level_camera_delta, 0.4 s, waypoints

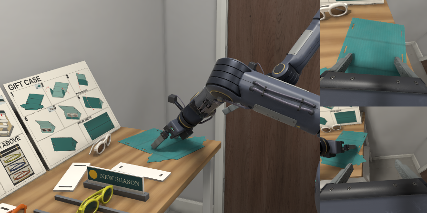R 247 437 1418, -73 58 36, 44 0 90, 110. L 5 536 1354, -55 71 45, 64 0 77, 110. Base. Camera 554, -1 29 96, 100 3 0

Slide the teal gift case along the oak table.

R500500500 L567507448499477498500 B500500500
